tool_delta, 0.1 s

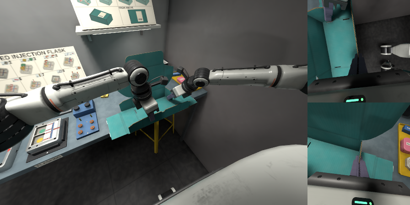R 101 426 490, -36 81 46, 80 2 59, 2. L -10 399 308, 16 98 13, 47 3 -88, 3. Base. Head -22 44. Camera 1253, 0 69 72, 100 0 0

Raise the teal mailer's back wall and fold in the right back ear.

R495501507496503501498 L500501497500500500497 B500500500
